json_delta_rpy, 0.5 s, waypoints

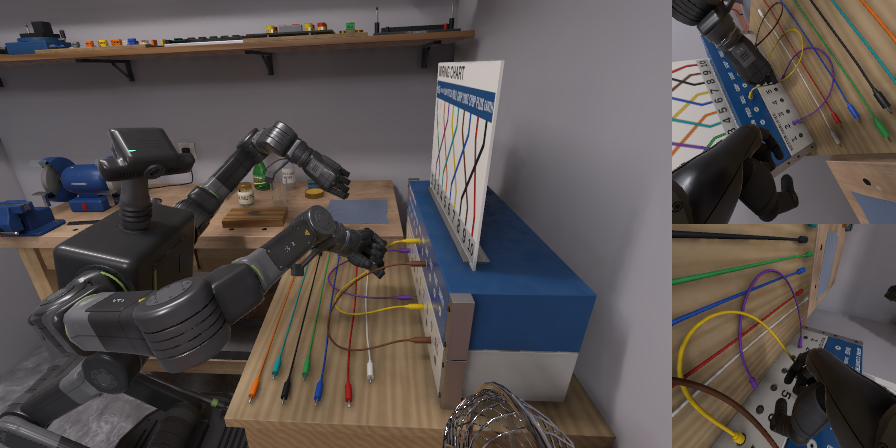R 651 1 79, 80 -15 -57, 3 98 -21, 12, tips 17 28 106, 18 66 108, 6 44 74, -10 40 66, -22 39 59. L 541 249 195, 56 61 -56, -55 78 30, 12, tips 17 -28 107, 18 -66 108, 7 -43 74, -10 -40 66, -21 -39 60. Base. Camera 612 -694 513, -9 91 -41, 100 8 -4

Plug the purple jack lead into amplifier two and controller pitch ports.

{"right": {"position": {"x": 44.3, "y": 7.9, "z": -63.5}, "rotation": {"roll": 12.1, "pitch": -0.6, "yaw": 3.0}, "thumb": {"thumb_x": -0.3, "thumb_y": 0.1, "thumb_z": -0.4}, "index": {"index_x": 0.0, "index_y": 0.0, "index_z": -0.1}, "middle": {"middle_x": 0.0, "middle_y": 0.0, "middle_z": 0.1}, "ring": {"ring_x": 0.0, "ring_y": 0.1, "ring_z": -0.6}, "little": {"little_x": 0.2, "little_y": 0.0, "little_z": 0.0}}, "left": {"position": {"x": 0.2, "y": -0.2, "z": -0.1}, "thumb": {"thumb_x": -0.5, "thumb_y": 0.2, "thumb_z": 0.1}, "index": {"index_x": 0.0, "index_y": -0.2, "index_z": -0.1}, "middle": {"middle_x": 0.0, "middle_y": 0.0, "middle_z": 0.1}, "ring": {"ring_x": -0.1, "ring_y": 0.0, "ring_z": -0.2}, "little": {"little_x": 0.3, "little_y": 0.1, "little_z": 0.1}}, "base": {"forward": -0.1, "left": 0.0, "turn_left": 0.0}}
